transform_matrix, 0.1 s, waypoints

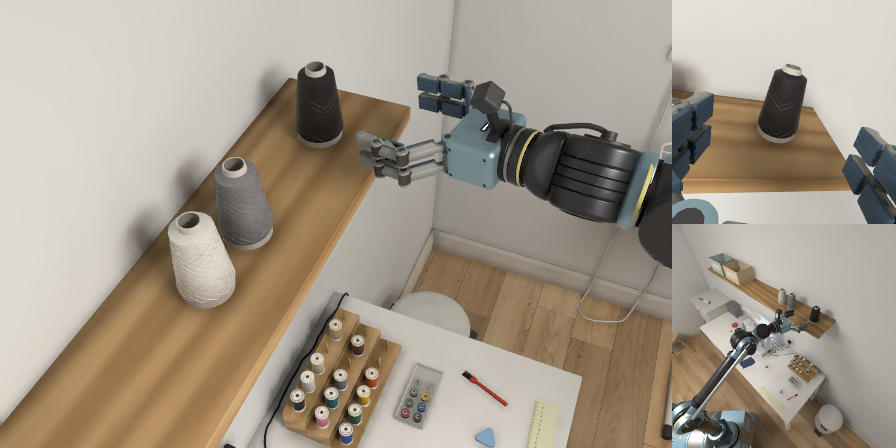R 849 469 1507, 84 53 -14, 54 -84 1, 120. Camera 264 739 2023, 64 -21 -74, -35 -94 -4
matrix: 0.112 0.537 0.836 0.849 0.081 -0.843 0.531 0.469 0.990 0.008 -0.138 1.507; gripper: 0.120

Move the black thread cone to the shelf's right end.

matrix: 0.120 0.542 0.832 0.848 0.084 -0.840 0.536 0.467 0.989 0.006 -0.146 1.507
